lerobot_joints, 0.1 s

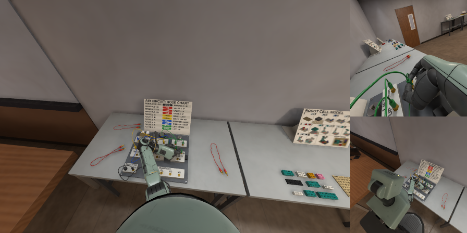R joints -27 22 63 -59 -109 169, 605 15 74, 57 -55 -61, -67 -74 4, 0, tips 23 41 127, 25 67 129, 8 54 75, -13 51 67. Torso joints 755. Base. Head 3 44. Camera 112 4 889, 72 4 -70, 5 -100 0
{"j1.pos": -27.1, "j2.pos": 22.2, "j3.pos": 63.4, "j4.pos": -58.8, "j5.pos": -108.7, "j6.pos": 169.0, "grip.pos": 0, "thumb_x.pos": 22.6, "thumb_y.pos": 41.4, "thumb_z.pos": 127.4, "index_x.pos": 24.8, "index_y.pos": 67.3, "index_z.pos": 129.3, "middle_x.pos": 8.4, "middle_y.pos": 54.0, "middle_z.pos": 75.3, "ring_x.pos": -13.5, "ring_y.pos": 51.3, "ring_z.pos": 67.0, "t1.pos": 755.0, "forward.pos": 0.0, "left.pos": 0.0, "turn_left.pos": 0.0, "pan.pos": 3.0, "tilt.pos": 44.1}

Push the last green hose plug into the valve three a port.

{"j1.pos": -27.2, "j2.pos": 21.9, "j3.pos": 63.8, "j4.pos": -58.9, "j5.pos": -108.5, "j6.pos": 168.7, "grip.pos": 0, "thumb_x.pos": 26.4, "thumb_y.pos": 59.3, "thumb_z.pos": 117.6, "index_x.pos": 27.7, "index_y.pos": 52.8, "index_z.pos": 120.6, "middle_x.pos": 8.4, "middle_y.pos": 54.1, "middle_z.pos": 75.2, "ring_x.pos": -13.5, "ring_y.pos": 51.3, "ring_z.pos": 66.9, "t1.pos": 755.0, "forward.pos": 0.0, "left.pos": 0.0, "turn_left.pos": 0.0, "pan.pos": 3.0, "tilt.pos": 44.1}
